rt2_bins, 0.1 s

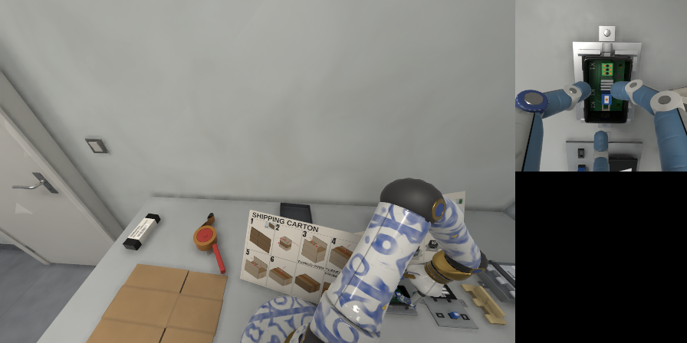R 198 -392 924, 3 19 -98, 77 -63 -10, 51, tips 0 -21 147, 18 10 147, -51 29 146. Base. Camera 27 140 1631, 80 -10 -60, -13 -99 0

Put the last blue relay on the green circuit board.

0 121 111 129 124 129 128 163 128 128 128 128 128 128 128 128 128 128 128 128
